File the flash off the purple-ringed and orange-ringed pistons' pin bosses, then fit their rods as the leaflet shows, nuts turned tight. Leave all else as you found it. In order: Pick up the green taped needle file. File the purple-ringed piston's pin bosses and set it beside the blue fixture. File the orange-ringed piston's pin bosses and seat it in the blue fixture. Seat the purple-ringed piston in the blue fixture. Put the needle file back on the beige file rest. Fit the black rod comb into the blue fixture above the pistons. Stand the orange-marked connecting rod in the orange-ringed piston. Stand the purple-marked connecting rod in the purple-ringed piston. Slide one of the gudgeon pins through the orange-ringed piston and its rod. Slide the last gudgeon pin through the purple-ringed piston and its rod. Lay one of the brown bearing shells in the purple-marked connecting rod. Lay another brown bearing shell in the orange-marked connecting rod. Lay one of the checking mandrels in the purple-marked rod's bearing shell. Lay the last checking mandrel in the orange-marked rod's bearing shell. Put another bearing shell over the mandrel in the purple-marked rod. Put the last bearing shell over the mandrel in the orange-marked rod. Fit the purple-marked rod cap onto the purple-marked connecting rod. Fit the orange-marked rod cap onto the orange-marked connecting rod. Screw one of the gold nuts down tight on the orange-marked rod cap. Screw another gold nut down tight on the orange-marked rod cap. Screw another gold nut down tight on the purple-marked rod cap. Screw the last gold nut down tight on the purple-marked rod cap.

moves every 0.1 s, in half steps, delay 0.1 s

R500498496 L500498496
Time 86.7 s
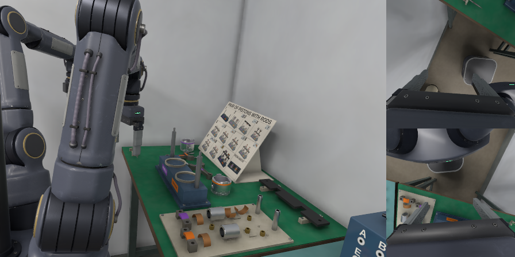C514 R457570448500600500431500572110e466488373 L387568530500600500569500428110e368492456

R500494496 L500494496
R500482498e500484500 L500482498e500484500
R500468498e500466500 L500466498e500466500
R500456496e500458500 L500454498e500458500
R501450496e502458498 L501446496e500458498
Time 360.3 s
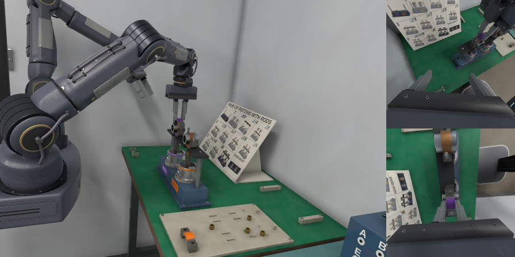C514 R492561517500600500408500462021e467494442 L455547555556582489480500402092e360466524

R500506498
R500504498
hold
hold
R498500496502500500511
hold
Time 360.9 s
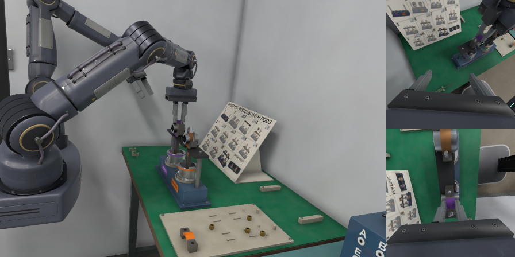C514 R492563517500600500408500462021e467495442 L455547555556582489480500402092e360466524

hold
R500500498
hold
hold
R499484492500500500503
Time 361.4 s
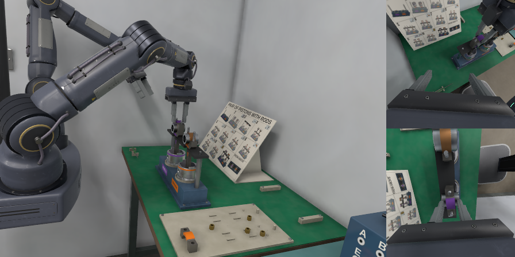C514 R492563517500600501408501462032e467495442 L455547555556582489480500402092e360466524

R502456482
R504450455
R510470420
R515486395
R516492389e504466405
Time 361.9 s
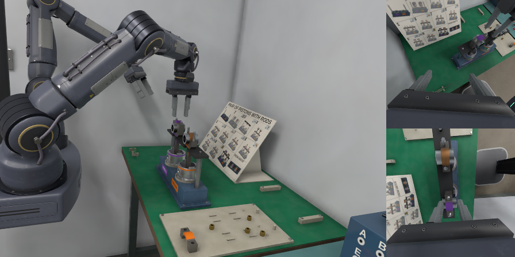C514 R493555508500600501408501462035e467489433 L455547555556582488480500402092e360466524

R514492389
R515494393
R515496391
R515502393498502502500
R513512398
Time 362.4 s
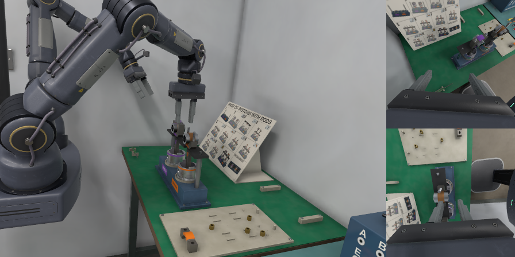C514 R498554478500600501408501462035e464480408 L455547555556582488480500402092e360466525

R514528400
R512544404
R513560410
R512570420
R511572424
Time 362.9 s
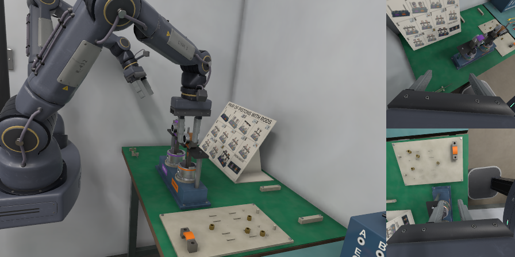C514 R502564451499600501407500463035e459477392 L455547555556582489480500402092e360466525

R510574422500502498500
R509572424
R508574422
R511574424
R510576422
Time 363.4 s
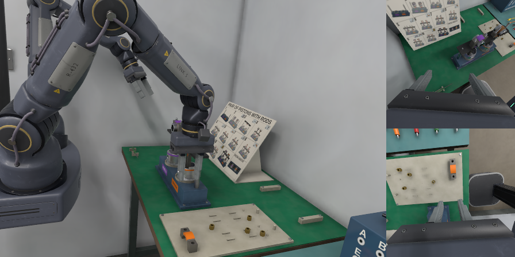C514 R505584431500600501407500463035e461480385 L455547555556582489480500402092e361466525

R509572426
R508568436e525534475
R504562455
R503542475
R501518490
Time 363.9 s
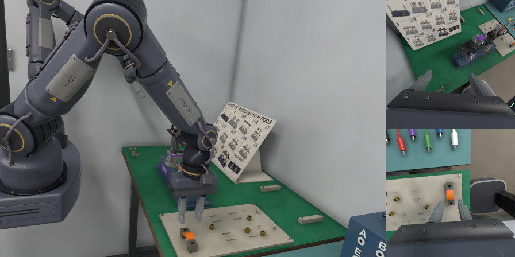C514 R508604413500600501407500463035e467488379 L455547554556582489480500402092e360466525

hold
R498498500
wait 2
R498498500
R498498502
hold
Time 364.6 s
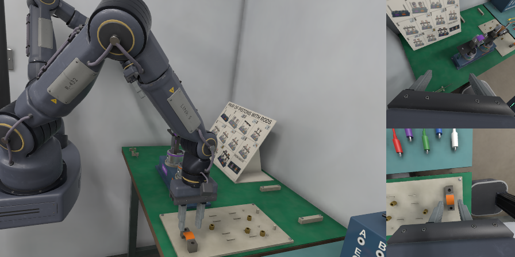C514 R509607412500600501407500463035e468489378 L455547554556582489480500402092e360466525

hold
R498498500
hold
R498502500
R500514500
R500528498498500500500
R500528498
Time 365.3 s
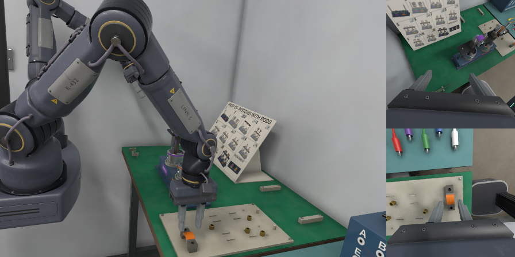C514 R509608412500600501407500463035e469490379 L455547554556582489480500402092e360466525

R500520500
R498508500
hold
hold
R498500500500500500465
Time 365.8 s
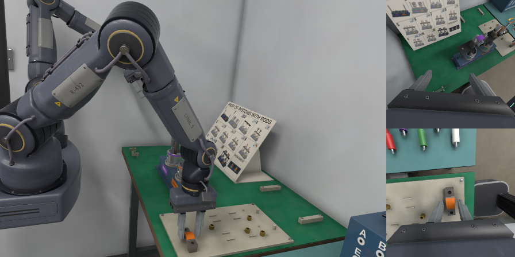C514 R509613412500600500407500463035e472493380 L455547554556582489480500402092e360466524

hold
hold
hold
hold
hold
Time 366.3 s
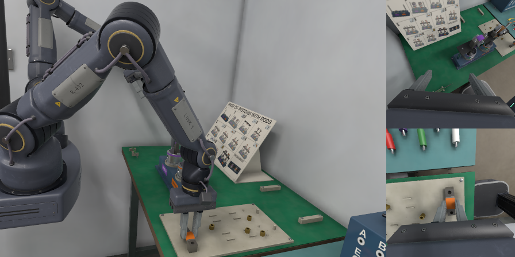C514 R509613412500600500407500463021e472493380 L455547554556582489480500402092e360466524

R498480500
R498450500
R499422506
R498406512
R497396521
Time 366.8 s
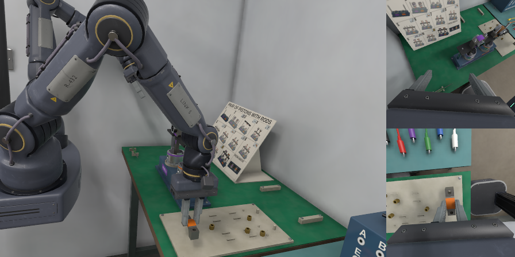C514 R509601413500600500407500463021e467488379 L455547554556582489480500402092e360466524

R497398525
R499396524
R497396525
R497398527500502500500
R496400533
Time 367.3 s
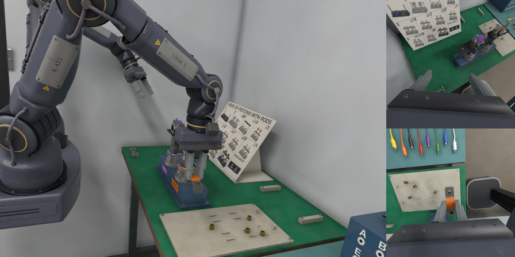C514 R508572420500600500407500464021e454477380 L455547554556582489480500402092e360466525

R496410547
R494422565
R494446583
R494470596
R493484604
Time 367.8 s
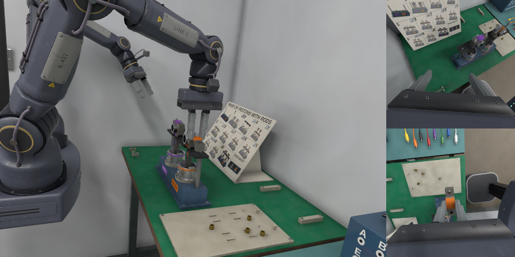C514 R507552437500600499407500464021e451474385 L455547555556582489480500402092e360466525

R493490608
R493494604e547522555
R493494604
R493492604502500500500
R491492604
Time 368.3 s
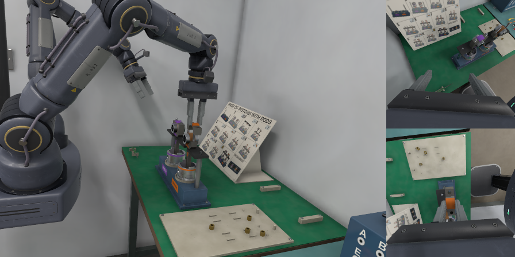C514 R506550467500600499407499464021e463479400 L455547555556582489480500402092e360466525

R493500590
R494516565
R497520537
R498508512
R498498500
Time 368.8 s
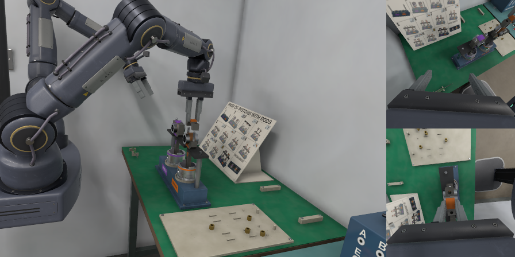C514 R504553485500600499407500464021e469484416 L455547555556582489480500402092e360466524

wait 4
R500498496
hold
hold
hold
R498500498
R496504499
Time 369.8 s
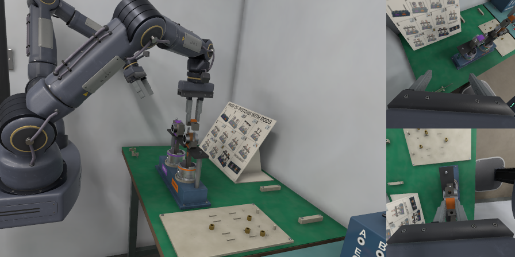C514 R504553485500600500407500464021e469484416 L455547555556582489480500402092e360466524

R496508499
R498508498
R500508498
R500508498
R498508498
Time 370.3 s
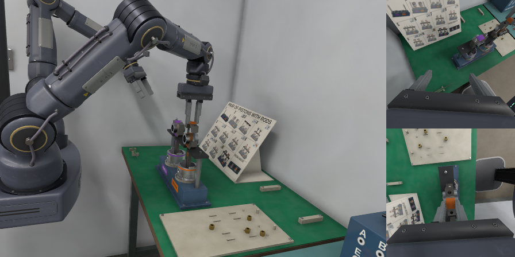C514 R504555485500600500407500464021e469485416 L455547555556582489480500402092e360466524

R498508498
R500508498
R500508498
R498508496
R498508496
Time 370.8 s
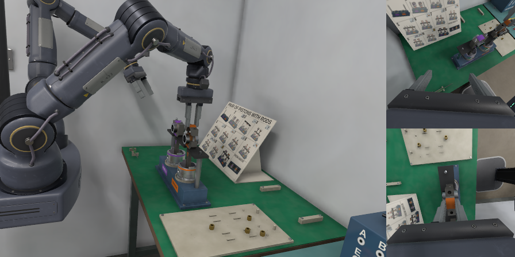C514 R504558485500600500407500464021e470486416 L455547555556582489480500402092e360466524

R500508498
R500508498
R498508498
R498508498
R500508498
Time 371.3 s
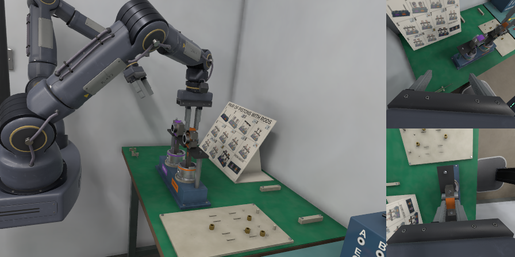C514 R504561485500600500407500464021e470486416 L455547555556582489480500402092e360466524

R500508498
R498506498
hold
hold
R498500498498500500511
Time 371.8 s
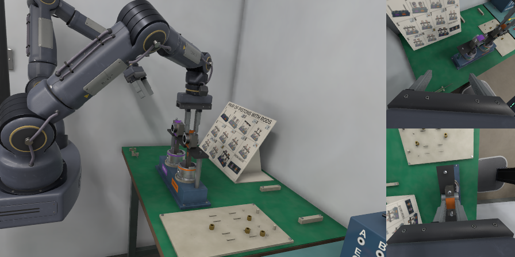C514 R504563485500600500407500464021e471487416 L455547555556582489480500402092e360466524

hold
hold
hold
hold
hold
R501486492502500500495 L506502483498496496500
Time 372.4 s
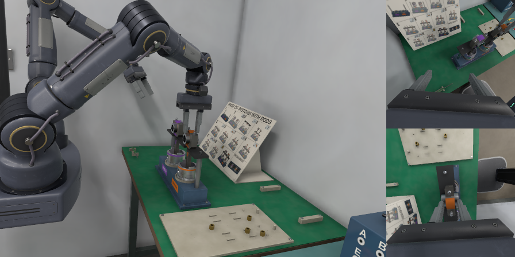C514 R504563485500600499407499464032e471487417 L455547555556582489480500402092e360466525

R505462479 L521508457495488489500
R514462454500498500500 L534512433492482483500
R527492424500494500500 L540516418490480481500
R534522405500492500500 L544518414492480481500
R536536401500492500500 L545520412492480483500
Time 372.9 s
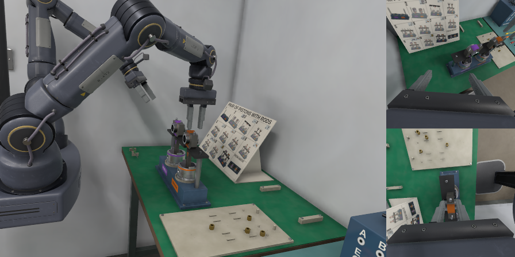C514 R508558476500600500407500462027e469484409 L461550542566575491491496400092e360465524

R528536420500494500500 L535516425492482487500
R518530447 L524512447495488491500
R510526465500498500500e507510479 L517506462499494494500
R508526469500496500500e508512481 L516506466500494496500
R510526468e506510485 L516504464498494496500
